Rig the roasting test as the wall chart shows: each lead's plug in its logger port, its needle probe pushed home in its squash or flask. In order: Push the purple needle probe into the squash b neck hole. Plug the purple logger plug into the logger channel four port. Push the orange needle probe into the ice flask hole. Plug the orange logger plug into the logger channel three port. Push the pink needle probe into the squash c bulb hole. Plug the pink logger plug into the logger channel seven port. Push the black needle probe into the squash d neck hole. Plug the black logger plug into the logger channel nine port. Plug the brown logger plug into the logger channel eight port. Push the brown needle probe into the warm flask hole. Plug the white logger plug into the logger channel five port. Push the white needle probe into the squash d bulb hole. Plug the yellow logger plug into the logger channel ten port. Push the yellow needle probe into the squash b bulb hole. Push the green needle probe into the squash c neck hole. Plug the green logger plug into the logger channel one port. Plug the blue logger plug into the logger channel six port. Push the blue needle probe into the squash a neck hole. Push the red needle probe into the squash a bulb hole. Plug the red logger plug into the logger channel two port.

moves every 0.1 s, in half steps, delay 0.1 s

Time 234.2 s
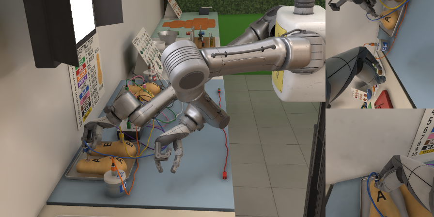C524 R426682564467582452421504561001t517539634i518563635m507549567r489547560e536630623 L500676517491575434599500486012t515469634i516429635m507453580r489456571e516577483

Rt509521492
Rt509521492
Rt509521492
Rt509521492
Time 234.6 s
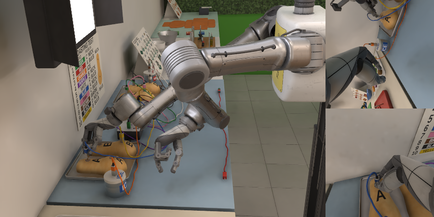C524 R426683564467582452421504561001t517539634i518563635m507549567r489547560e536631623 L500676517491575434599500486012t515469634i516429635m507453580r489456571e516577483

Rt509521492
Rt510533484i506468483m500500501r500499501
Rt510539478i508462477
R504502501t511540478i509461477
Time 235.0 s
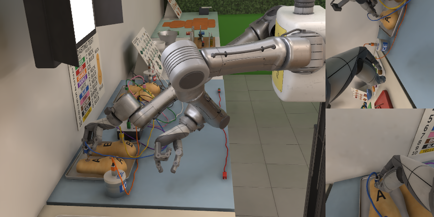C524 R426683564467582452421504561000t517539634i518563635m507549567r489547560e536631623 L500676517491575434599500486012t515469634i516429635m507453580r489456571e516577483

R504506501t510540478r500500499
R504508501t510539478i509460476e497492490
R506512502t510539478e496490492
R503514503t510539479e498492489
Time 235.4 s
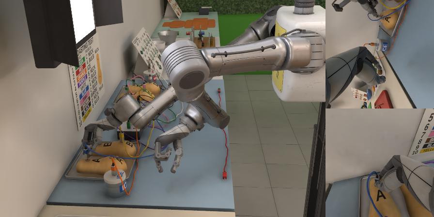C524 R426684564467582453421504561000t517540633i517564635m507549568r489546560e535630623 L500676517491575434599500486012t515469634i516429635m507453580r489456571e516577483

R503516503t510538479e502496484
R504516501t510538479m500500499e502496484
R504514501t510539479e501496485
R503512503t510539479e501498485
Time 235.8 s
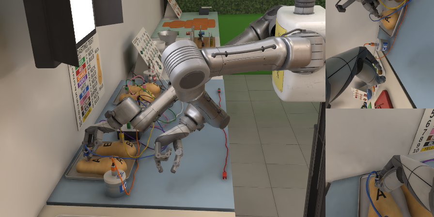C524 R426687564467581452421504561000t517541633i517563635m507549568r489546560e535629622 L500676517491575434599500486012t515469634i516429635m507453580r489456571e516577483

R503512503t510538479e504500484
R504510501t510538479
R504504501t510539479
R504502501t510538479
